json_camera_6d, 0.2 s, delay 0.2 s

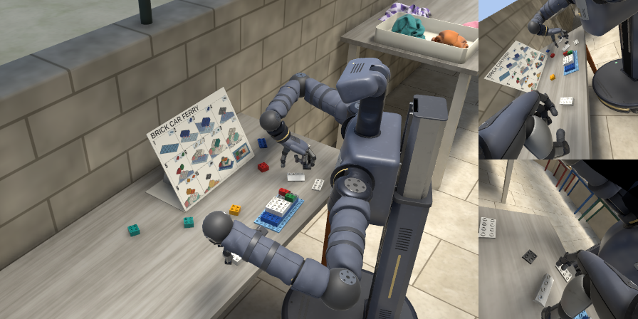R 210 18 1913, 0 82 57, 100 -1 1, 81, tips 15 -1 124, 24 95 125, 7 95 126, -10 40 66, -21 39 59. L -24 256 1406, 0 82 58, -9 57 -81, 15, tips 17 -26 107, 17 -68 108, 6 -44 74, -10 -40 66, -21 -39 60. Base. Camera 1177, 0 -82 -57
{"right": {"position": [0.210, 0.018, 1.913], "rotation": [-0.016, -0.568, 0.823, 1.000, -0.008, 0.014], "gripper": 0.081, "thumb": [0.015, -0.001, 0.124], "index": [0.024, 0.095, 0.125], "middle": [0.007, 0.095, 0.126], "ring": [-0.010, 0.040, 0.066], "little": [-0.021, 0.039, 0.059]}, "left": {"position": [-0.024, 0.256, 1.406], "rotation": [0.996, 0.051, -0.078, -0.094, 0.573, -0.814], "gripper": 0.015, "thumb": [0.017, -0.026, 0.107], "index": [0.017, -0.068, 0.108], "middle": [0.006, -0.044, 0.074], "ring": [-0.010, -0.040, 0.066], "little": [-0.021, -0.039, 0.060]}, "base": [0.000, 0.000, 0.000]}

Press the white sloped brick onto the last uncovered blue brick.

{"right": {"position": [0.212, 0.046, 1.932], "rotation": [-0.014, -0.568, 0.823, 1.000, -0.007, 0.012], "gripper": 0.081, "thumb": [0.015, -0.002, 0.124], "index": [0.024, 0.095, 0.125], "middle": [0.007, 0.095, 0.125], "ring": [-0.010, 0.040, 0.065], "little": [-0.021, 0.039, 0.059]}, "left": {"position": [-0.025, 0.257, 1.406], "rotation": [0.996, 0.051, -0.079, -0.094, 0.573, -0.814], "gripper": 0.015, "thumb": [0.017, -0.026, 0.107], "index": [0.017, -0.068, 0.108], "middle": [0.006, -0.044, 0.074], "ring": [-0.010, -0.040, 0.066], "little": [-0.021, -0.039, 0.060]}, "base": [0.000, 0.000, 0.000]}
